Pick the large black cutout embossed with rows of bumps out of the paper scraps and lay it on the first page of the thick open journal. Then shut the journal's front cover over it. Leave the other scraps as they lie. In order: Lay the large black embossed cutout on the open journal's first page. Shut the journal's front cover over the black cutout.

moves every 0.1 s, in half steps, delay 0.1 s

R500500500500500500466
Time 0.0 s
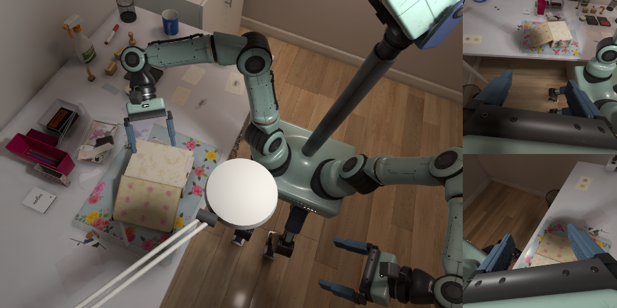C561 R464688353520564426403501475094e527643402 L571678278430562536549504587094e644647324

R496508518500500506500
R489522543501500517500
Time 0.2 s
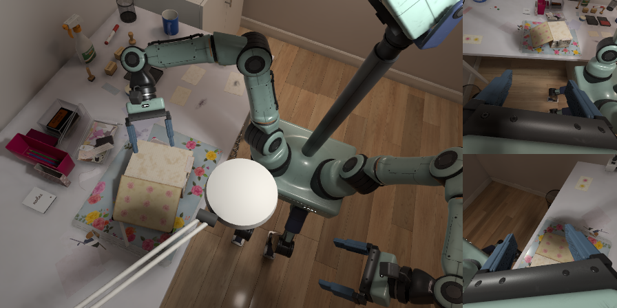C561 R464688353520564426403500475060e527643402 L571678278430562536549504587094e644647324

R481540574501500530500
R473552592500498540500
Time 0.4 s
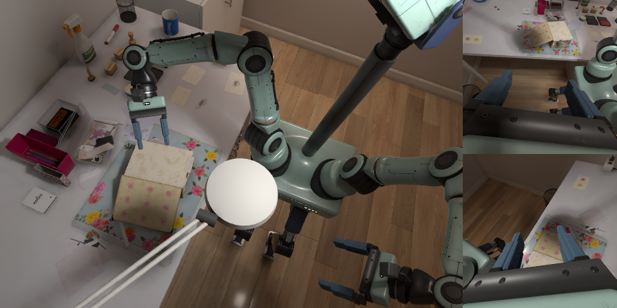C561 R463690357516565426403496475060e527643402 L571678278430562536549504587094e644647324

R470562602500498546500
R465566604501498549500
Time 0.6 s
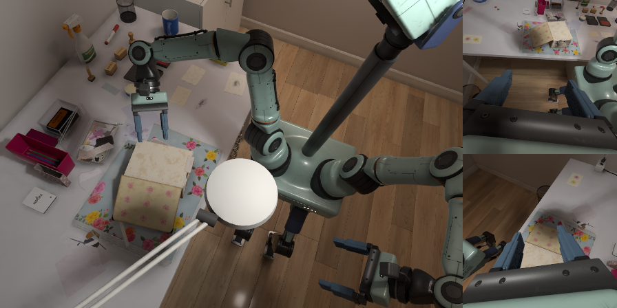C561 R460696368506566426406480474060e529643405 L571678278430562536549504587094e644647324

R463570604501500549500
R460574601503498549500
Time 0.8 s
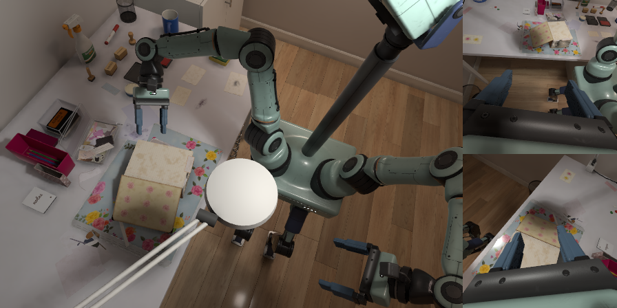C561 R457702377496567426410466474060e530643407 L571678278430562536549504587094e644647324

R457578597504498547500
R455582591504498547500e464516522
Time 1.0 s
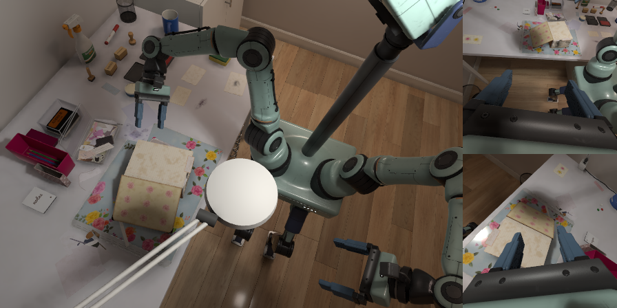C561 R454707383489566426414456474060e529644407 L571678278430562536549504587094e644647324

R449584587501500549500e464526547
R447586582501500551500e475538585
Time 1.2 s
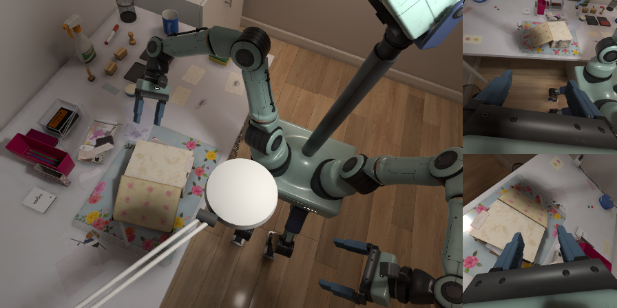C561 R449716393478564426423442473060e524646411 L571678278430562536549504587094e644647324

R445592575501500549500
R443596568501500549500
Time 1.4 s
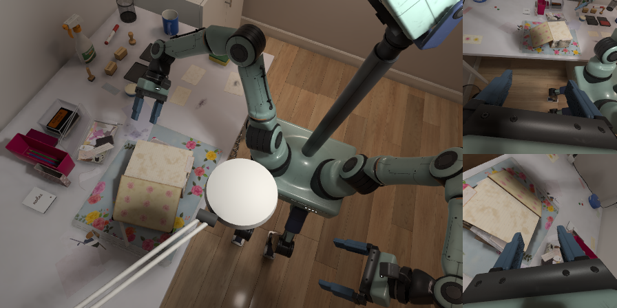C561 R444724400469560426433431473060e522650420 L571678278430562536549504587094e644647324

R440602559504500547500
R438602550503500549500
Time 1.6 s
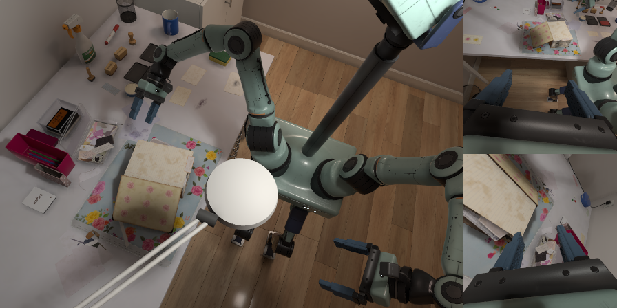C561 R440730404463556426441424472060e522654426 L571678278430562536549504587094e644647324

R437602539504500547500
R438598529503500545500
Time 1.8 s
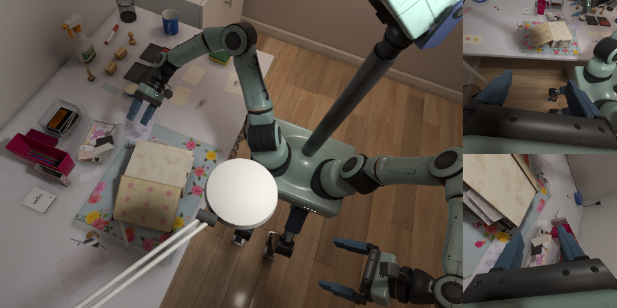C561 R435739408455550426453416471060e521663438 L571678278430562536549504587094e644647324

R445588520502500540500
R452572512502500534500
